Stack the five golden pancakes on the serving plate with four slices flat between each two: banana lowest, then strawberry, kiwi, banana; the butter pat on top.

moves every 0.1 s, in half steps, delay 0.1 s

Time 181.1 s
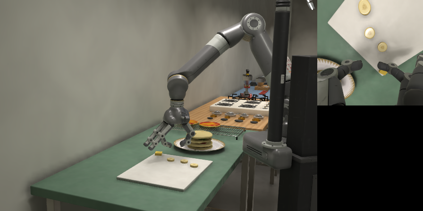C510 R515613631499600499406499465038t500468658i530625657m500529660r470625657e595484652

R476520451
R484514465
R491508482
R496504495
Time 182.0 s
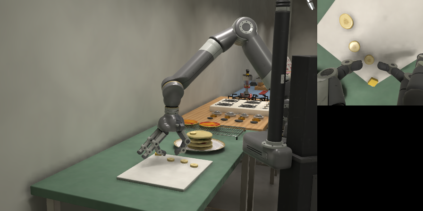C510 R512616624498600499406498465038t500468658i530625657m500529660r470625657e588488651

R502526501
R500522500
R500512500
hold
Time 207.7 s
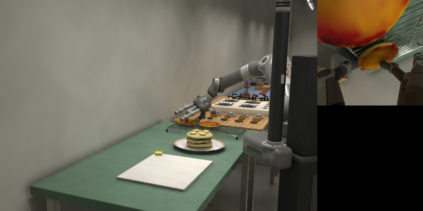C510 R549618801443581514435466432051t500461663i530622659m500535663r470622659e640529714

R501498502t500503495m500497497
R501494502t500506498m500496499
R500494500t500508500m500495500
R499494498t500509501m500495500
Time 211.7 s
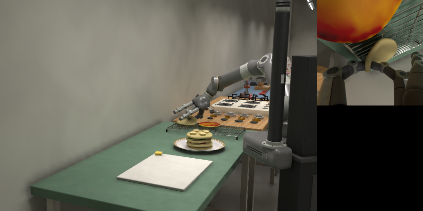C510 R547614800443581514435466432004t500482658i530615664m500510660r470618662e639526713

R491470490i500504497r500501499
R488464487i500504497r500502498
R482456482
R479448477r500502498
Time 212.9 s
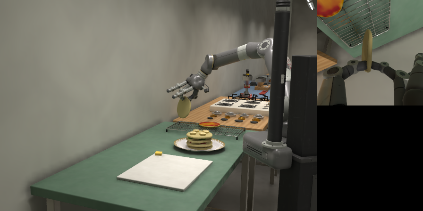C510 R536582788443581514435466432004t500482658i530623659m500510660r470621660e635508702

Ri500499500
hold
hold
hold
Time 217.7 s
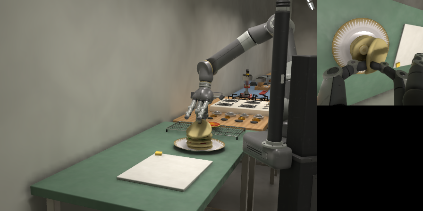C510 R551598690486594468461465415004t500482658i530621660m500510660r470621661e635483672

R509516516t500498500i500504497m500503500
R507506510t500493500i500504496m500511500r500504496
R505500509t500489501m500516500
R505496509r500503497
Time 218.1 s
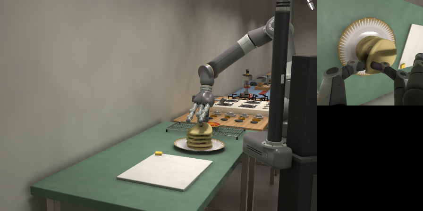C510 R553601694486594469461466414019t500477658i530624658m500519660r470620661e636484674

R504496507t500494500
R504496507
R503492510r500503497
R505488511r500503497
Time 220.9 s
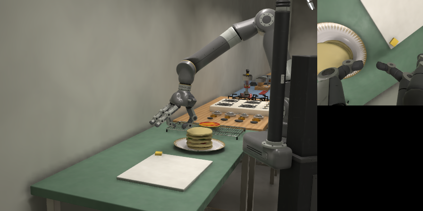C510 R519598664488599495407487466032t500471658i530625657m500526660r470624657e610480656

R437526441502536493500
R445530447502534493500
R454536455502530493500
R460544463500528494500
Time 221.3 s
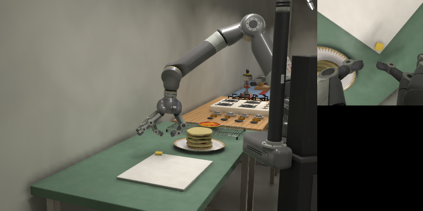C510 R505606650495600500400495495032t500471658i530625657m500526660r470624657e594486655

R468548470500528494500
R477540477499520496500
R485528485499512498500
R495514495500506500500
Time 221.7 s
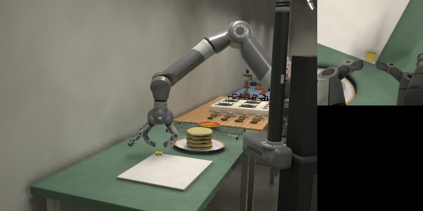C510 R500614645499600500401499510032t500471658i530625657m500526660r470624657e583492655

R499504498501502502500
hold
hold
R502512499m500501500
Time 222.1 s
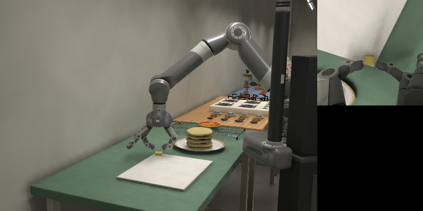C510 R500616645498600500401498512032t500471658i530625657m500526660r470624657e583492654

R502524499
R502524499
R502516501
R502508501
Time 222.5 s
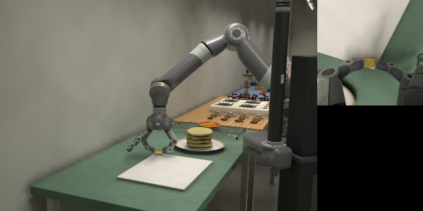C510 R500620645498600500401498512033t500471658i530625657m500527660r470624657e581494655

hold
hold
R500500500t500505500m500495500
Rt500512500m500488500
Rt500501499i500498502m500499499r500499501
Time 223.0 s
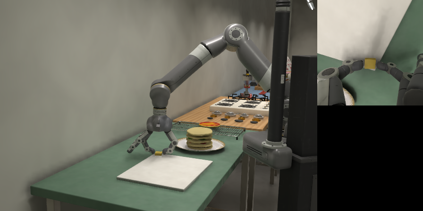C510 R500621645498600500401498512024t500475658i530625657m500522661r470624657e581494655

Rt500501500i500500501m500497500r500501500
Rt500498499m500498499
Ri500498502r500498502
Rm500497499
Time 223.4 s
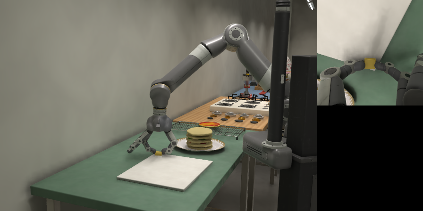C510 R500621645498600500401498512022t500475658i530624657m500521660r470624657e581494655

R500500500
Rr500499501
Rt500501500i500499501
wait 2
Ri500499501m500498500r500499501
hold
Ri500499501r500498501
Rt500501500i500499501
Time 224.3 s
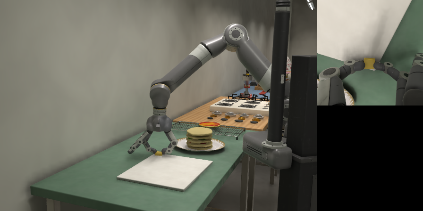C510 R500621645498600500401498512020t500475658i530621660m500518660r470620661e581494655

Rm500498499
Rr500497502
hold
R500498500t500502500r500498502
hold
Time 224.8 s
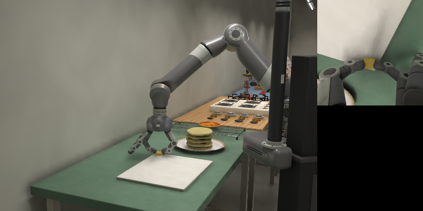C510 R500621645498600500401498512020t500475658i530621661m500518660r470617663e581494655

R500496500
R500494500
R500492500r500501499
R502490499m500498500
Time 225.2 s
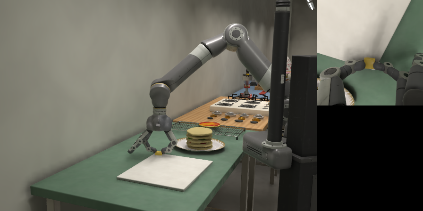C510 R500619645498600500401498512019t500476658i530621661m500518660r470617663e582494655

R502482501
R508472506
R524458518i500500499
R545450533
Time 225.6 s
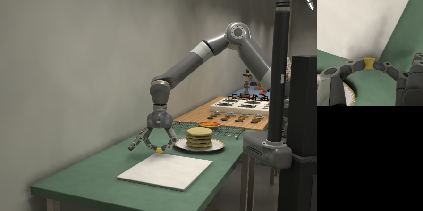C510 R502613647498600501401498512018t500476658i530620661m500517660r470618662e586490654

R564454548m500498499
R575460558499500498500t500502499
R579466558
R582466560
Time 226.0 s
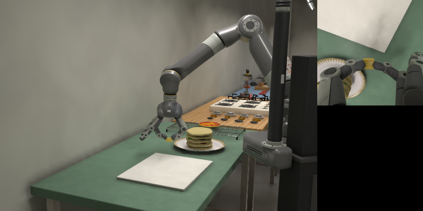C510 R515605657498600500401498512018t500476658i530616665m500517660r470618662e602481653

R582466560
R580466560
R580466560
R578470561
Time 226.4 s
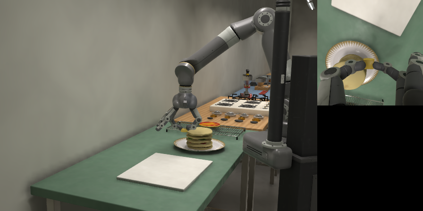C510 R535596673498600500401498512017t500477658i530615665m500517660r470618662e617475646

R572480556
R561492547
R537516527
R515534510
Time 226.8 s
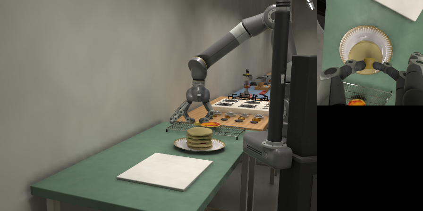C510 R548594682498600500401498512017t500477658i530615665m500517660r470618662e623473642

R503534503
R500522500i500505496
Rt500499500m500501500r500502499
Rt500496500i500505496m500507500r500504497
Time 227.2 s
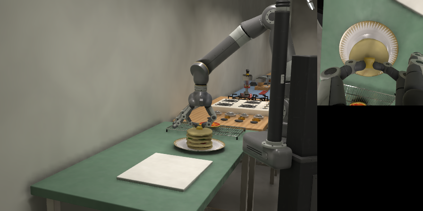C510 R549600683499600500401499512017t500477658i530617664m500517660r470619661e621474645

R498498501t500494500i500505496m500510500r500505496
Ri500505496m500509500r500503497
Ri500505495r500503497
Rt500498500
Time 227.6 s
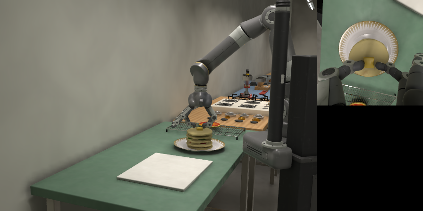C510 R548600683499600500401499512032t500472658i530622659m500527660r470622660e621474645

R502498499t500497500m500502500r500504496
R502488499t500491503m500510504
R499474498t500488510m500512511
R498450492t500487512m500511511
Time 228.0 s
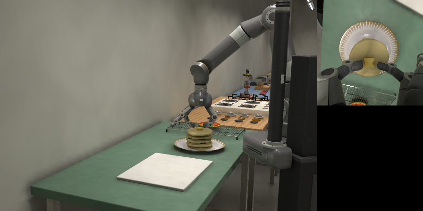C510 R549597683499600500401499512048t500464661i530625657m500535665r470622660e622474643

R496428485m500508508
R492420465499500498500
R488424445t500496503
R484438428t500499500
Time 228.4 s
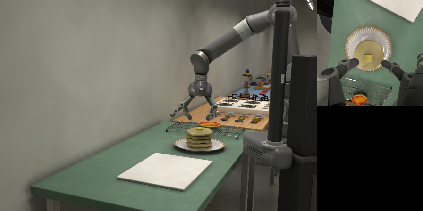C510 R547583677499600500401499512065t500455671i530625657m500543673r470622660e627471632

R482450414
R479458410t500503498
R479460410t500501499
R480464416
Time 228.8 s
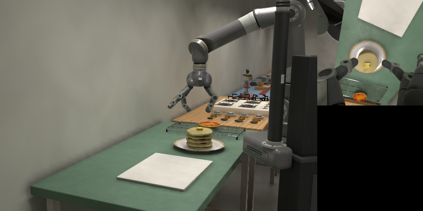C510 R543570656499600501401499512065t500455671i530625657m500543673r470622660e631471622

R485468425
R490478449
R494488471
R496496487
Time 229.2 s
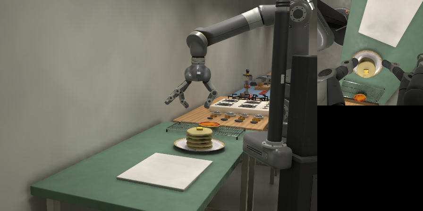C510 R540565643499600501401499512065t500455670i530625657m500543673r470622660e633471619

hold
hold
hold
hold
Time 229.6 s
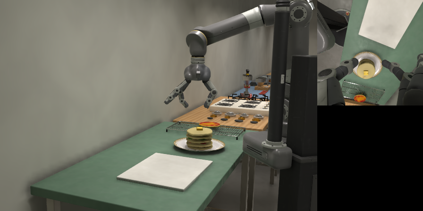C510 R540565643499600500401499512065t500455670i530625657m500543673r470622660e633471619

hold
hold
hold
hold
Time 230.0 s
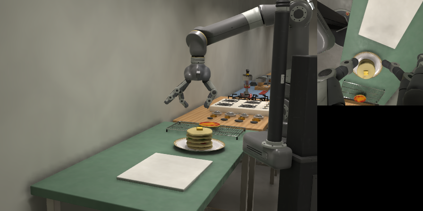C510 R540565643499600500401499512065t500455670i530625657m500543673r470622660e633471619

hold
hold
hold
hold
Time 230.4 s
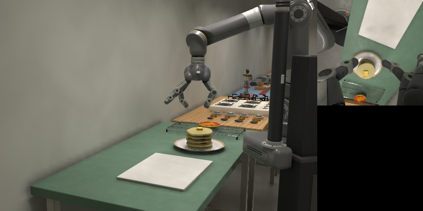C510 R540565643499600500401499512065t500455670i530625657m500543673r470622660e633471619

done
